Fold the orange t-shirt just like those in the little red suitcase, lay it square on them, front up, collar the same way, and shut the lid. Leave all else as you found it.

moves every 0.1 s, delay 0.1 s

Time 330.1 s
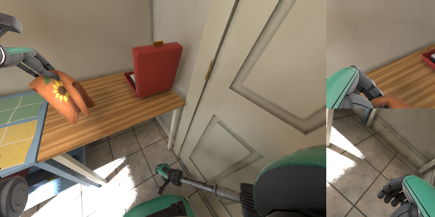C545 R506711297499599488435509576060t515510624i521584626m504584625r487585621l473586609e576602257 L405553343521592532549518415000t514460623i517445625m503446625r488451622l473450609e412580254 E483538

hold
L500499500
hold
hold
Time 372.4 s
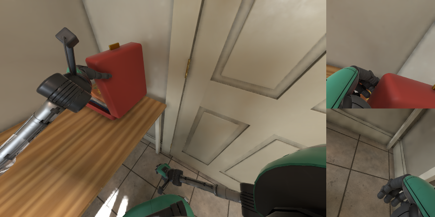C545 R506711297499599488435509576060t515510624i521584626m504584625r487585621l473586609e576602257 L441550347526542587595503470061t514492625i521416626m504416626r488415622l472413609e400575248 E483538

L479501511499499488500
L479501511499499488500
L479503511499498488500
L478503511499498488500t500499500
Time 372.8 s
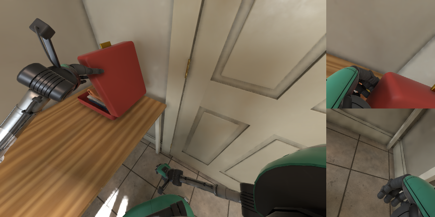C545 R506711297499599488435509576060t515510624i521584626m504584625r487585621l473586609e576602257 L433551352532539587595486471059t516490624i521416626m504416626r488415622l472413609e399575245 E483538

L478505511499498488500
L478506512499498487500t499499501
L478507512499497487500t499500501
L478508512498497487500e500500500
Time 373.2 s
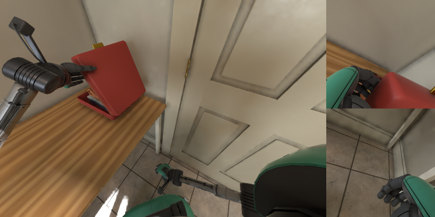C545 R506711297499599488435509576060t515510624i521584626m504584625r487585621l473586609e576602257 L424553357536533587591469474059t516490624i521416626m504416626r488415622l472413609e399576244 E483538

L478510511498497487500e499500500
L478510511498496487500t500501500e501501501
L479512511498496487500e503502502
L479512511498496487500e503501502
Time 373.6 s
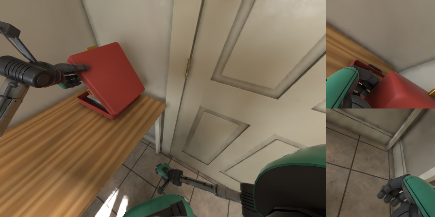C545 R506710297499599488435509576060t515510624i521584626m504584625r487585621l473586609e576602257 L415557361538529588585451480059t515490625i521416626m504416626r488415622l472413609e399576244 E483538

L480514510498496487500
L481515510498495487500
L482515510498495487500
L483516509497495488500
